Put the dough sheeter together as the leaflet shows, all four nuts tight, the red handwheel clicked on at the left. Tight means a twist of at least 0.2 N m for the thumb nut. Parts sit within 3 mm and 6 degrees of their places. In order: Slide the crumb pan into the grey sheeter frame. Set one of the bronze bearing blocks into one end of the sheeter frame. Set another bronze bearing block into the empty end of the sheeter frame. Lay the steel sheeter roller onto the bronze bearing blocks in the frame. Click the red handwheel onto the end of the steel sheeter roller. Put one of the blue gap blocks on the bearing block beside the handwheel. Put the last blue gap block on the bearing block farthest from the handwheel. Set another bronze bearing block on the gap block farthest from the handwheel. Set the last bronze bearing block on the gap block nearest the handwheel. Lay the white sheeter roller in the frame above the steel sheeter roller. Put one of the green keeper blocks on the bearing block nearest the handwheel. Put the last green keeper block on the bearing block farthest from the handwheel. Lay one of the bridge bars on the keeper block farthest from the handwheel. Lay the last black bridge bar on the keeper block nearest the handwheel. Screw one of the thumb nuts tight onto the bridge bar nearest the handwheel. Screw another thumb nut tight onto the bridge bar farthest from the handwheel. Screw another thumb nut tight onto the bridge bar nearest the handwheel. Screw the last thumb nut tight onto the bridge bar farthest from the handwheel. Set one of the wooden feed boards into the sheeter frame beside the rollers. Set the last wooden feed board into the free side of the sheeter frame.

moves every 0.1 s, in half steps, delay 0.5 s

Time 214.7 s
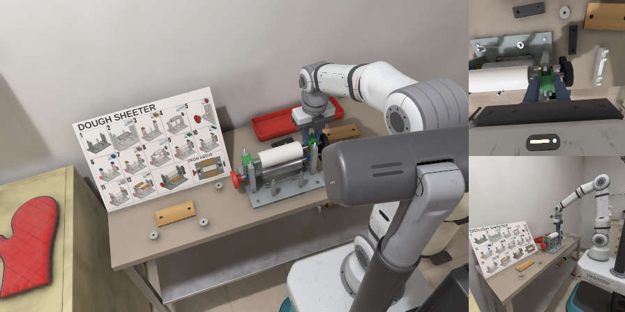C549 R535703432499600499596501529026e563604353

hold
R500502500500500498510
R500502500500500498509
hold
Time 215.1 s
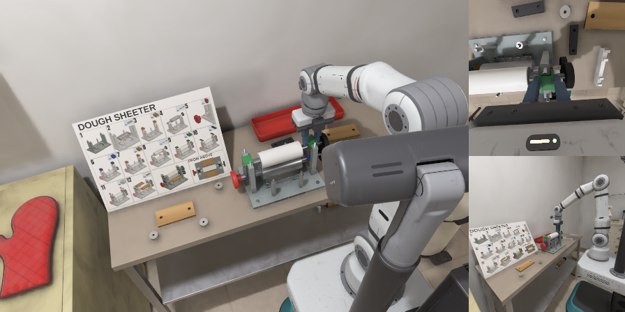C549 R535705432499600499596501529026e563604354

hold
R500498500
R500476500
R505452506
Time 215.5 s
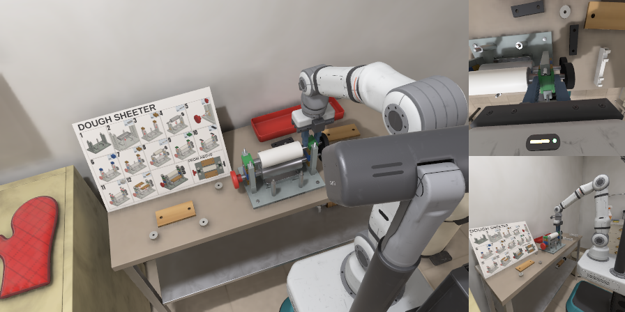C549 R535705432500600500596500529026e563604354

R524440528
R542450554500500500503
R551498564
R551546564
